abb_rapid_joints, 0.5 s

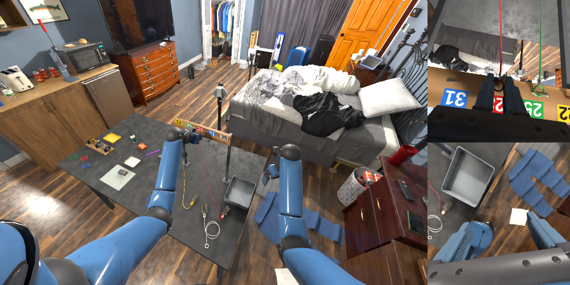R joints 1 24 94 0 -110 156, 593 -226 291, 14 0 -99, 38 -92 5, 94. L joints 2 30 87 17 -69 -21, 756 174 381, 73 -26 -63, 34 94 0, 19. Torso joints 845. Base. Camera 112 10 975, 71 9 -70, 12 -99 0
T_ROB_R: MoveAbsJ [1.2,24.5,93.9,0.3,-110.2,156.3], vmax, fine, tool0;
T_ROB_R: g_MoveTo 94.0;
T_ROB_L: MoveAbsJ [1.8,29.8,87.0,17.4,-69.0,-20.6], vmax, fine, tool0;
T_ROB_L: g_MoveTo 19.2;
Set_torso [845.0];
Set_base [0.0,0.0,0.0];

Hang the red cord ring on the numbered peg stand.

T_ROB_R: MoveAbsJ [1.2,24.5,93.8,0.3,-110.2,156.3], vmax, fine, tool0;
T_ROB_L: MoveAbsJ [1.9,30.0,86.3,18.0,-68.4,-21.0], vmax, fine, tool0;
T_ROB_L: g_MoveTo 13.3;
Set_base [0.0,0.2,0.0];
